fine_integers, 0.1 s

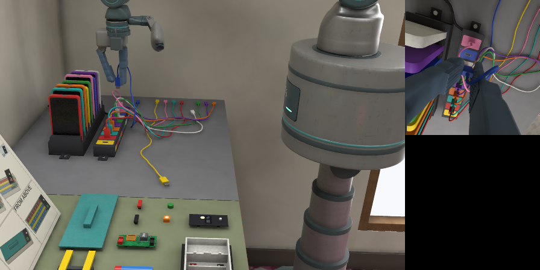R 638 -139 134, -2 -2 -100, -100 2 2, 15. Base. Camera 444 1160 539, -4 -91 -40, -100 2 4
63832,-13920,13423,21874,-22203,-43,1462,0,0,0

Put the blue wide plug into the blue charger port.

63818,-13849,13442,21875,-22196,2,26,-1,-3,-3
